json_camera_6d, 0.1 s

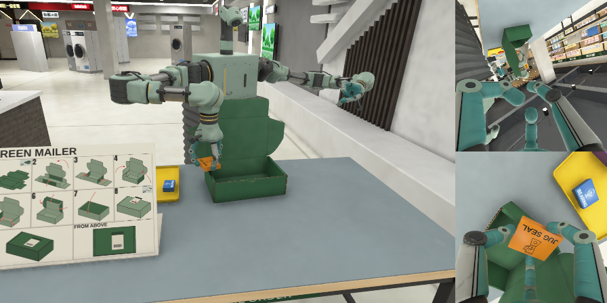R -65 40 1011, -2 92 39, -43 -36 83, 60, tips 0 -36 145, 35 17 146, -35 18 146. L 519 -232 1295, -68 48 -56, 73 41 -54, 9, tips 0 0 147, 16 -10 108, -17 -9 108. Base. Camera 553, 2 -92 -39
{"right": {"position": [-0.065, 0.040, 1.011], "rotation": [-0.900, 0.152, -0.408, -0.435, -0.358, 0.826], "gripper": 0.060, "thumb": [0.000, -0.036, 0.145], "index": [0.035, 0.017, 0.146], "middle": [-0.035, 0.018, 0.146]}, "left": {"position": [0.519, -0.232, 1.295], "rotation": [0.027, 0.775, 0.632, 0.733, 0.415, -0.540], "gripper": 0.009, "thumb": [0.000, 0.000, 0.147], "index": [0.016, -0.010, 0.108], "middle": [-0.017, -0.009, 0.108]}, "base": [0.000, 0.000, 0.000]}

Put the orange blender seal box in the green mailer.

{"right": {"position": [0.002, 0.037, 1.041], "rotation": [-0.960, 0.098, -0.264, -0.281, -0.375, 0.883], "gripper": 0.045, "thumb": [0.000, -0.028, 0.143], "index": [0.017, 0.010, 0.142], "middle": [-0.019, 0.011, 0.141]}, "left": {"position": [0.519, -0.233, 1.296], "rotation": [0.028, 0.775, 0.631, 0.733, 0.413, -0.540], "gripper": 0.009, "thumb": [0.000, 0.000, 0.147], "index": [0.016, -0.010, 0.108], "middle": [-0.016, -0.010, 0.108]}, "base": [0.000, 0.000, 0.000]}
